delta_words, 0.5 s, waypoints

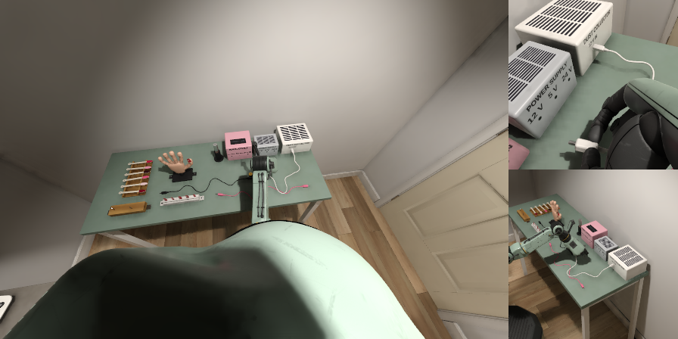R 39 774 552, -42 81 42, 90 32 29, 1, tips 24 41 128, 27 66 131, 8 54 75, -14 52 67. Base. Head 25 56. Camera 834, 0 83 56, 100 0 0

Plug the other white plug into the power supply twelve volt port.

R right 7 down 22 away 35 tipnear 2 cw 9 tipleft 1 close 1t501511495i500489493m500500500r500500500 E500500
